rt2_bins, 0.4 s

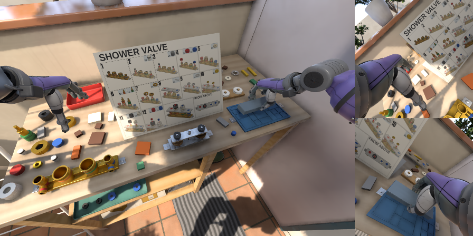R 579 -314 67, -1 0 -100, 94 35 -1, 36, tips 15 22 124, 23 73 125, 6 73 125, -10 43 56. L 445 285 178, 0 0 -100, -100 0 0, 96, tips 15 12 123, 21 -106 124, 4 -106 125, -13 -107 122. Base. Head 0 52. Camera 174 0 487, 62 0 -78, 0 -100 0

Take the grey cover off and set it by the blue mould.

0 129 127 107 128 128 128 199 128 128 128 128 128 128 128 128 128 128 128 128 128 128 128 128 128 128 0 128 128 128 128 128 128 128 128 128 128 128 128 128 128 128 128 128
